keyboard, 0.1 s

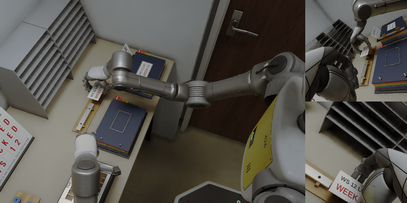R -159 1061 783, 0 100 0, -95 0 32, 47, tips 13 19 134, 26 82 136, 7 82 135, -11 44 66. L -136 968 459, -5 96 26, 20 27 -94, 0, tips 25 -68 94, 24 -58 110, 6 -43 69, -11 -41 63. Base. Camera 1128, 6 82 57, 100 -8 0

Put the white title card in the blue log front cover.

R> d11 r2 s14 x15 L> thumb -1 1 1
